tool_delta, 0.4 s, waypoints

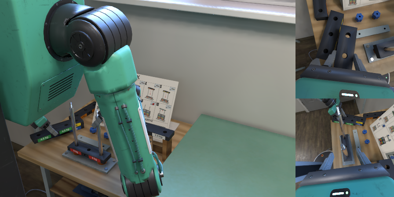R -194 682 1060, -56 76 32, 49 -1 87, 74. L -461 846 1230, 40 87 30, 60 0 -80, 56. Base. Camera 920, -1 48 87, 100 1 0

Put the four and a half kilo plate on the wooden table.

R500500500 L441526502496500508490
